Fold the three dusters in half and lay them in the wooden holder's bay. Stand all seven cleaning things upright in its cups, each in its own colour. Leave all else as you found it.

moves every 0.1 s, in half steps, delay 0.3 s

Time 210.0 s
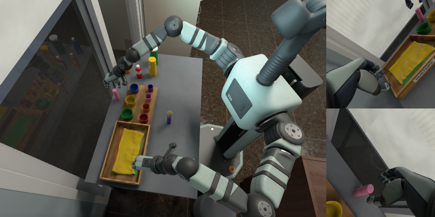C560 R428709408500600500400500501052t513507604i518571605m503571605r489572602e511630435 L477696297486599503597514481024t512479604i517442605m503442605r490442602e564646253

R499542498
R500544500
R503544501
R503538501t500503500i500498500m500498500r500498500e492532496
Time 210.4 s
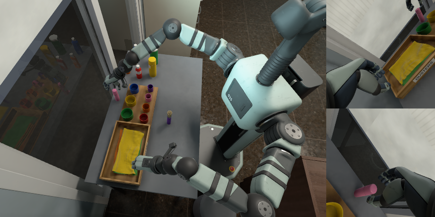C560 R427715408501600500400501501052t513507604i518571605m503571605r489572602e509634433 L476696297486599503597514481024t512479604i517442605m503442605r490442602e564646253

R503530501i500499500m501500500r500496500e493530497
R503518501t500507500i500497500m500498500
R503508498t500501500i500499500r500499500
Rt500502500i500498500m500499500r500499500
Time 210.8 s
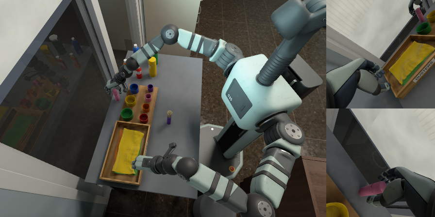C560 R427725408501600500400501502050t513508604i518570605m503570605r489571602e507640432 L477696297486599503597514480024t512479604i517442605m503442605r490442602e564647253

R503498501t500499500m500498500
Rt500501500i500498500r500498500
Rt500504500i500495500m500495500r500495500
Ri500495500m500495500r500495500
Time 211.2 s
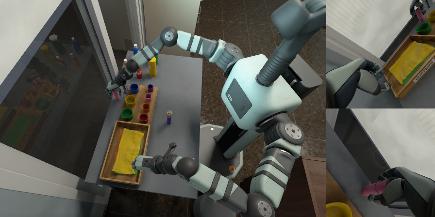C560 R427727407501600500400501502044t513511604i518568605m503569605r489568602e507641432 L477696297486599503597514481024t512479604i517442605m503442605r490442602e564647253

Rt500504500i500495500m500495500r500495500
Rt500504500i500495500m500495500r500494500
Rt500504500i500495500m500495500r500494500
Rt500504500i500495500m500495500r500494500
Rt500504500i500495500m500495500r500494500
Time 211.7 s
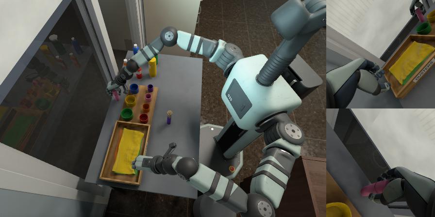C560 R427727408501600500400501502034t513516604i518562605m503563605r489562602e507641432 L476696297486599503597514481024t512479604i517442605m503442605r490442602e564647253

Rt500504500i500495500m500495500r500494500
Rt500502500i500495500m500495500r500494500
Rt500503500i500498500m500499500r500497500
Rt500509498i500497499m500499499
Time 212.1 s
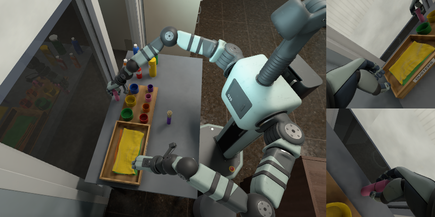C560 R427727408501600500400501502024t513520605i518556605m503557605r489554603e507641432 L477696297486599503597514481024t512479604i517442605m503442605r490442602e564647253

Rt501515496i500494498m500498498
Rt501515496i499493498m500496499
Rt501513497i499492498m500494499
Rt500509498i499493498m500495499r500499500
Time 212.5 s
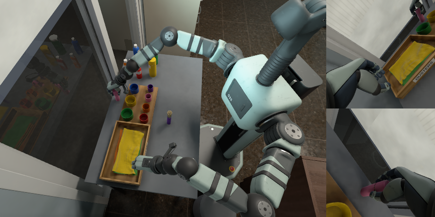C560 R427727408501600500400501502022t513521605i518555606m503556605r489550603e507641432 L477696297486599503597514481024t512479604i517442605m503442605r490442602e564647253

hold
Rt500510498i500493498
hold
hold
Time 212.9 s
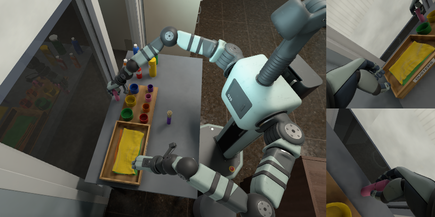C560 R427727408501600500400501502021t513521604i517555606m503556606r489550603e507641432 L477696297486599503597514481024t512479604i517442605m503442605r490442602e564647253

R504488499
R504474499
R503456501
R504442499
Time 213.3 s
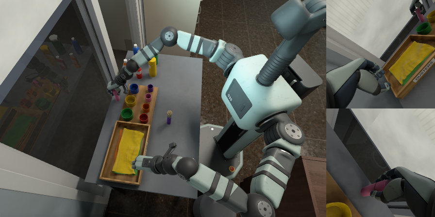C560 R427727408501600500400501502022t513521605i518555605m503556606r489549602e507641432 L477696297486599503597514481024t512479604i517442605m503442605r490442602e564647253

R509436499
R513434498
R523444499
R535458498
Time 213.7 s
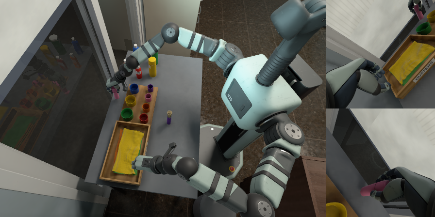C560 R427717407500600500400500501022t513521605i518555605m503556606r489549602e509634434 L476696297486599503597514480024t512479604i517442605m503442605r490442602e564647253

R549472498
R560482496
R567490496
R573496497
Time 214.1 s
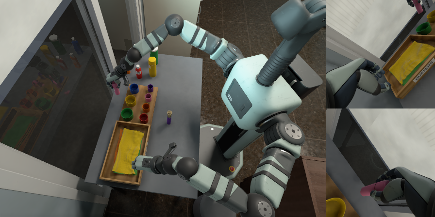C560 R433707407500600500400500501022t513521605i518555605m503556606r489549602e514626438 L476696297486599503597514481024t512479604i517442605m503442605r490442602e564647253

R576498494498500501500e524492539
R576498494e522496536
R574496496
R574498496
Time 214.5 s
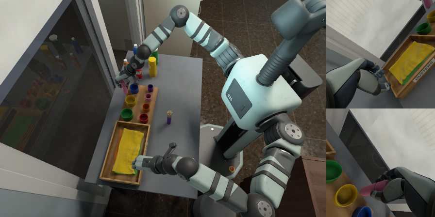C560 R447705407500600501400500501022t513521605i518555605m503556606r489549602e520622447 L477696297486599503597514480024t512479604i517442605m503442605r490442602e564646253

R573498494
R572500495
R563512496
R549526498
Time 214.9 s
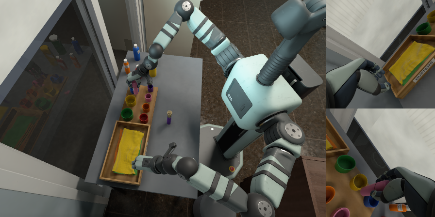C560 R462705406499600500400499501022t513521605i518555605m503556606r489549602e525621453 L477696297486599503597514481024t512479604i517442605m503442605r490442602e564646253

R532528498
R519522497
R509510499
R506502501
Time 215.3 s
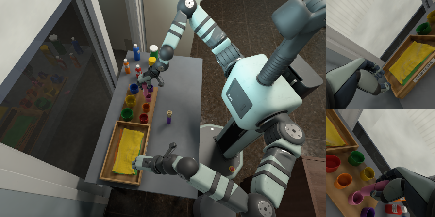C560 R474709406499600500400499501022t513521605i518555605m503556606r489549602e525621454 L477696297486599503597514481024t512479604i517442605m503442605r490442602e564646253

R503498501
hold
hold
hold
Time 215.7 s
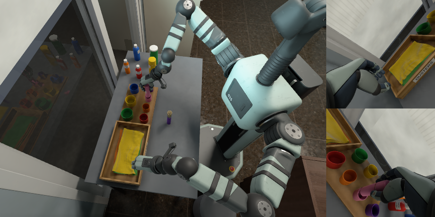C560 R476711405499600500400499501022t513521605i518555605m503556606r489549602e525621454 L476696297486599503597514480024t512479604i517442605m503442605r490442602e564646253

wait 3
R501500502
R501502504
R502504506
R502506506
R502508503
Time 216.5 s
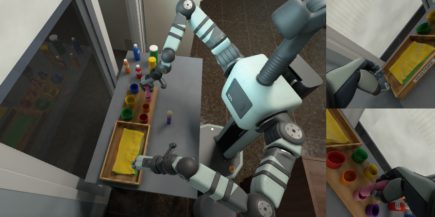C560 R476711406499600500400499501022t513521605i518555605m503556606r489549602e525622454 L477696297486599503597514481024t512479604i517442605m503442605r490442602e564646253

R503508501
R503508501
R503508501m501495498
R503508501
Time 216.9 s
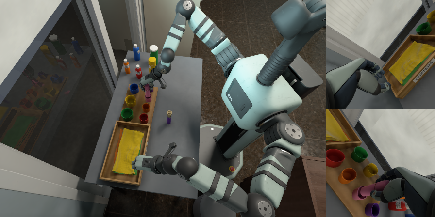C560 R475713407499600500400499501022t513521605i518555605m503556606r489549602e525623455 L477696297486599503597514481024t512479604i517442605m503442605r490442602e564646253

R502508499
R502508499
R502508499
R503510501
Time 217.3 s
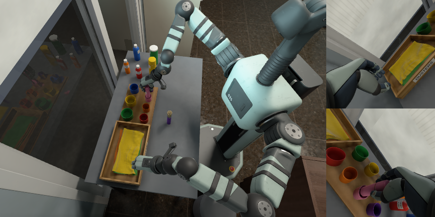C560 R475715407499600500400499501022t513521605i518554605m503556605r489549602e524624455 L477696297486599503597514481024t512479604i517442605m503442605r490442602e564646253

R503508501
R503508501
R503508501
R502508499e494512502
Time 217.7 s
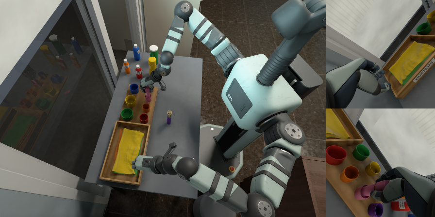C560 R475717407500600500400500501022t513521605i518554605m504556605r489549602e523625454 L477696297486599503597514481024t512479604i517442605m503442605r490442602e564646253

R502508499
R503508501
R503510501
R503510501
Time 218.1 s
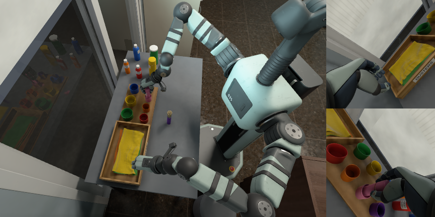C560 R475719406499600500400499501022t513521605i518554605m504556605r489549602e522627454 L477696297486599503597514481024t512479604i517442605m503442605r490442602e564646253

R503508501
R503508501
R503506501
R503498501
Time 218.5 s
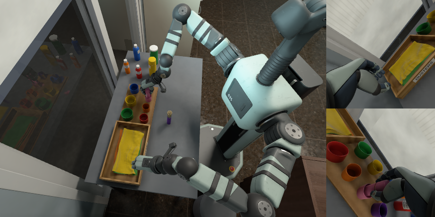C560 R475722407499600500400499501022t513521605i518554605m504556605r489549602e521628454 L477696297486599503597514481024t512479604i517442605m503442605r490442602e564646253

Rt502513497
hold
hold
Rt501512497
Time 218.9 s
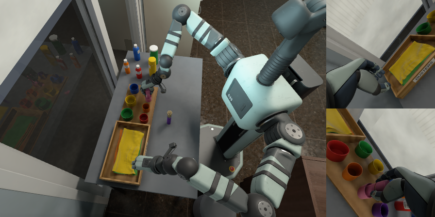C560 R476722407499600500400499501021t513521605i518554605m504556605r489549602e521629454 L477696297486599503597514481024t512479604i517442605m503442605r490442602e564646253

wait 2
Rt500506499i500497499m500498499
Rt500499500i500501500m500501500
Rr500501500
Rt500499500
Rt500499500i500501500m500501500r500502500
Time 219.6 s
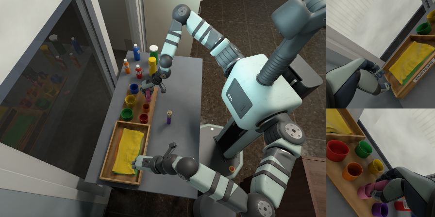C560 R476722407499600500400499501024t514520605i518556605m503557605r489550603e521629454 L477696297486599503597514480024t512479604i517442605m503442605r490442602e564646253

Rt500499500i500502500m500502500r500503500
Rt500495500i500506500m500505500r500506500
Rt500493500i500509500m500508500r500509500
Rt499494500i500508500m500507500r500513500
hold
R502498499m500502500r500507500
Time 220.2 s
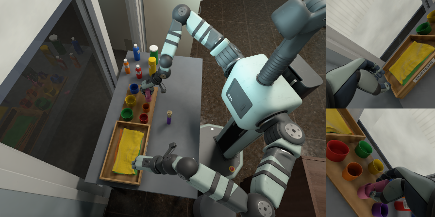C560 R475722407499600500400499501031t513517605i518560606m503561605r489555602e521629454 L477696297486599503597514481024t512479604i517442605m503442605r490442602e564646253

hold
hold
hold
R503490501
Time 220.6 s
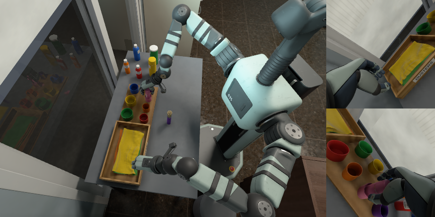C560 R475722407499600500400499501042t513512605i518566606m503566605r489566603e521629454 L477696297486599503597514481024t512479604i517442605m503442605r490442602e564646253

R503478501
R502456499
R502434499t500501500r500499500
R503424505t500497500i500503500m500503500r500503500
R506424515t500494500i500507500m500507500r500506500
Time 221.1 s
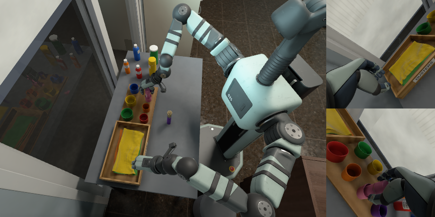C560 R475719407500600500400500501042t513512605i518566606m503567605r489567603e523626455 L476696297486599503597514481024t512479604i517442605m503442605r490442602e564646253

R506438537t500490500i500509500m500509500r500510500
R508456562t500489500i500511500m500511500r500511499
R511472577499498498500t500489500i500511500m500511500r500511499e561552579
R512478586e560596585
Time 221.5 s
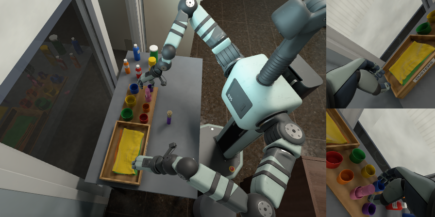C560 R476704409499600500400499501050t513508605i518571606m503571606r489571603e531620461 L477696297486599503597514481024t512479604i517442605m503442605r490442602e564646253

R513482588e553626575
R513484588e546630553
R511488570502500499500t500499500
R508494543
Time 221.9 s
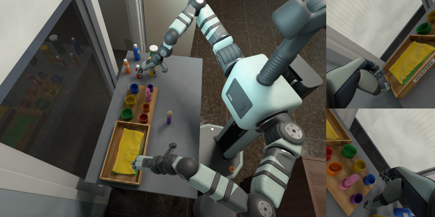C560 R477698426500600499400500501075t512496605i518584606m503583606r489583602e545640478 L477696297486599503597514480024t512479604i517442605m503442605r490442602e564647253

R506496523
R504496517e509508503 Le499500503
R503494519e512500504 Le499500503
R506496520e511502505
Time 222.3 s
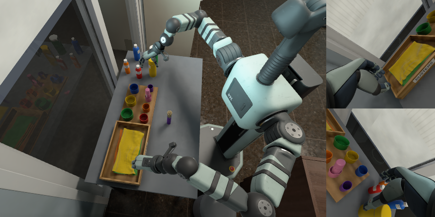C560 R479696439500600500400500501076t512495605i518584606m503584606r489584602e550655483 L476696297486599503597514480024t512479604i517442605m503442605r490442602e564646253

R505496518e509504503 Le499502503
R503496519e508504504
R505498518e508504504
R505496521e512502507
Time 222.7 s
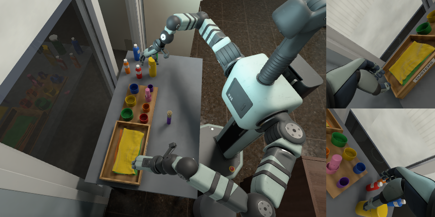C560 R479695443500600500400500501076t512495605i518584606m503584606r489584602e553656484 L477696297486599503597514480024t512479604i517442605m503442605r490442602e564646253

R508502540e524510508
R512508560e538518510
R511510555
R508508540
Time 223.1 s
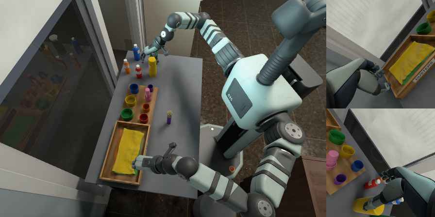C560 R480695448500600500400500501076t512495605i518584606m503584606r489584602e557658485 L476696297486599503597514481024t512479604i517442605m503442605r490442602e564646253

R502502518
R502500503
hold
hold
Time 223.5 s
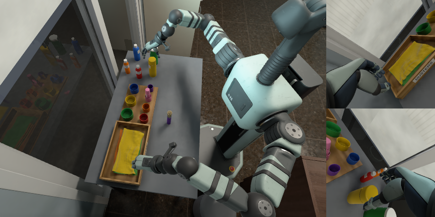C560 R481697459500600500400500501076t512495605i518584606m503584606r489584602e562661486 L477696297486599503597514480024t512479604i517442605m503442605r490442602e564646253

hold
hold
R503498498
hold
R503496498
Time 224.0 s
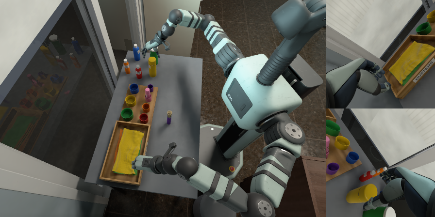C560 R481698459500600500400500501076t512495605i518584606m503584606r489584602e562661486 L476696297486599503597514480024t512479604i517442605m503442605r490442602e564646253

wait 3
R503504501
R504510502
R504520507
R504528509500502500500
